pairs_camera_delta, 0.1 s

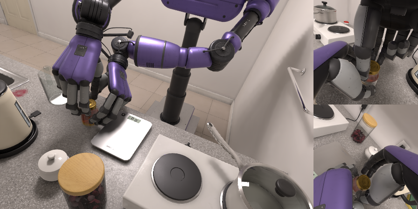R -267 -8 701, -18 74 65, -15 63 -76, 67, tips 26 34 218, 41 128 219, 11 128 219, -17 70 116, -37 68 104. L -272 37 745, -62 78 2, -63 -52 57, 61, tips 26 -38 218, 41 -126 219, 11 -124 219, -17 -75 98, -39 -73 89. Camera 1489, 14 -76 -63

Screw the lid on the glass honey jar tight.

R: position x=+0 y=-2 z=-2 rotation rx=+0.9 ry=-10.6 rz=-11.5 grip=-1 thumb thumb_x=+0 thumb_y=+1 thumb_z=+0 index index_x=+0 index_y=+0 index_z=+1 ring ring_x=+0 ring_y=+0 ring_z=+0 little little_x=+0 little_y=+0 little_z=+0 | L: position x=+0 y=-1 z=-1 grip=-14 thumb thumb_x=+4 thumb_y=-34 thumb_z=-8 index index_x=-2 index_y=+16 index_z=-3 middle middle_x=-1 middle_y=+17 middle_z=-5 ring ring_x=-1 ring_y=+0 ring_z=+0 little little_x=+1 little_y=+1 little_z=+0
